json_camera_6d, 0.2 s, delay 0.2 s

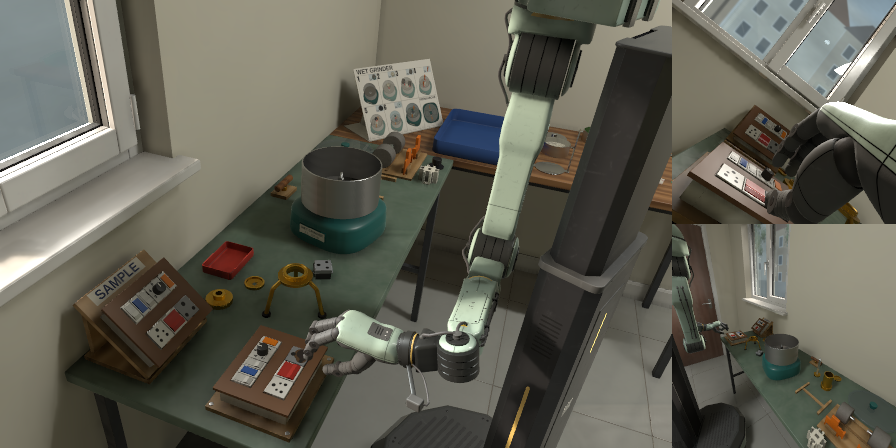R -28 258 1022, -65 48 59, -67 -73 -13, 28, tips 20 32 148, 31 79 150, 8 79 150, -14 48 80. Base. Camera 1700, 5 -85 -53
{"arm": {"position": [-0.028, 0.258, 1.022], "rotation": [-0.372, 0.475, -0.798, -0.667, -0.734, -0.126], "gripper": 0.028, "thumb": [0.020, 0.032, 0.148], "index": [0.031, 0.079, 0.150], "middle": [0.008, 0.079, 0.150], "ring": [-0.014, 0.048, 0.080]}, "base": [0.000, 0.000, 0.000]}

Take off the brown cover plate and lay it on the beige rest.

{"arm": {"position": [-0.044, 0.301, 1.056], "rotation": [-0.366, 0.477, -0.799, -0.549, -0.804, -0.229], "gripper": 0.028, "thumb": [0.020, 0.032, 0.149], "index": [0.031, 0.080, 0.150], "middle": [0.008, 0.079, 0.149], "ring": [-0.014, 0.049, 0.080]}, "base": [0.000, 0.000, 0.000]}
